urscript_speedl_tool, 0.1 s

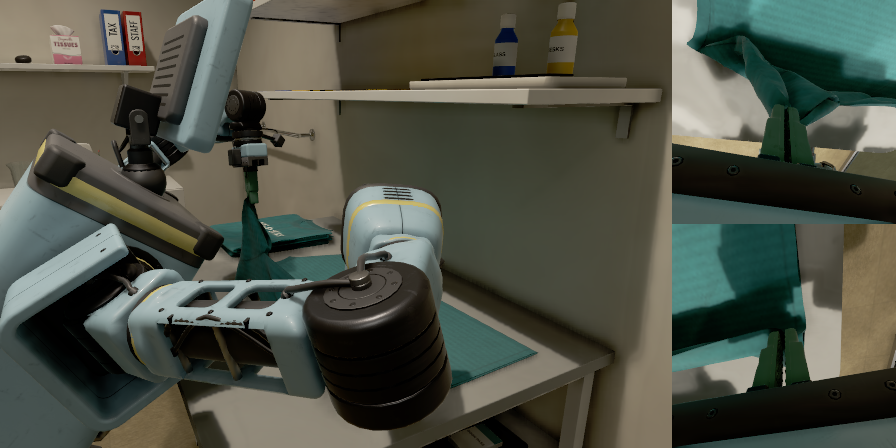R 52 362 614, -7 100 -3, 51 0 -86, 5. L -193 234 1050, 6 99 -16, 49 -17 -85, 3. Base. Camera 1236, 0 27 96, 100 0 0

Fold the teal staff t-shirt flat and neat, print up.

speedl(in_tool([-0.083, 0.003, -0.039, 0.01, -0.14, -0.03]), a=5) # right
rq_move(244) # right
speedl(in_tool([-0.120, 0.004, -0.033, -0.17, -0.05, 0.15]), a=5) # left
rq_move(246) # left
set_base([0.000, 0.000, 0.00])
